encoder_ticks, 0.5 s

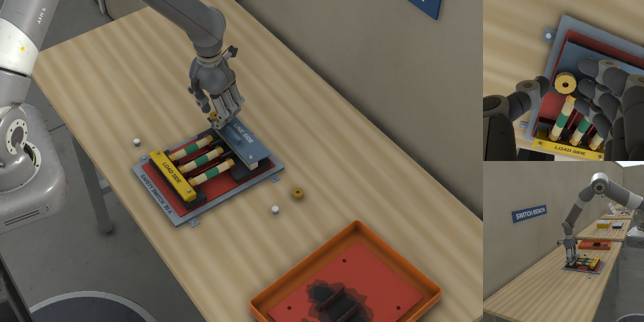R joints -46 52 -37 102 32 48 36, 581 173 957, 0 0 -100, 44 -90 0, 37, tips 0 -30 175, 30 27 177, 0 30 178, -30 27 177. Torso joints 910. Base. Camera 135 -1093 2293, 25 61 -75, 91 -42 -4
1521,2639,1632,3209,2416,2599,2460,37,0,-30,175,30,27,177,0,30,178,-30,27,177,910,0,0,2048

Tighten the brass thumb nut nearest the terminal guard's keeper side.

1661,2581,1818,3212,2221,2514,1870,37,0,-31,176,30,29,178,0,29,178,-30,29,178,910,0,0,2048
